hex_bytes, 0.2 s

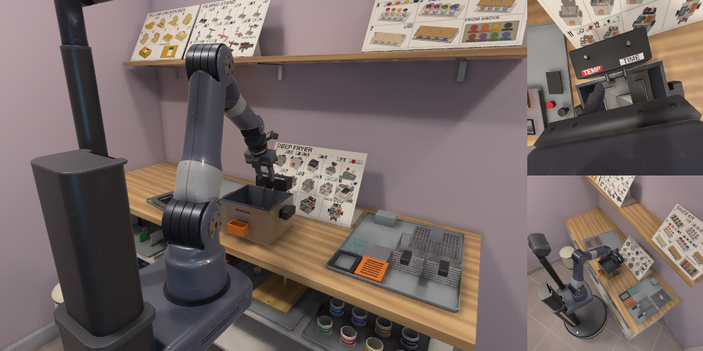R 11 370 1118, 22 91 35, 86 -1 -52, 42. Base. Camera 563, 0 31 95, 100 0 0

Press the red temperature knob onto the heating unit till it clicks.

8A37196777F97AD85A9D6800800800
